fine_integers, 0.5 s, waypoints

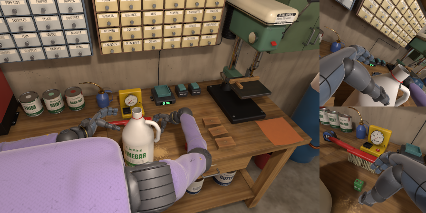R 551 -416 95, -5 48 -88, 99 11 0, 66, tips 16 -1 106, 26 81 107, 7 81 107. L 433 -204 307, 1 -96 -27, -100 -1 0, 83, tips 17 11 104, 26 -92 107, 7 -92 107. Camera -219 -194 918, 73 -22 -64, -26 -97 4
55136,-41557,9532,-18267,-20279,-4622,6582,1641,-73,10565,2632,8069,10676,718,8069,10676,43286,-20402,30717,14137,-13972,10715,8260,1677,1078,10424,2632,-9178,10656,718,-9178,10656

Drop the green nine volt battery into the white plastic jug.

55186,-41155,7618,-18642,-19742,-4799,6614,1645,-86,10562,2632,8088,10676,718,8088,10676,43274,-20391,30721,14131,-13974,10720,8260,1675,1076,10425,2632,-9176,10656,718,-9176,10656
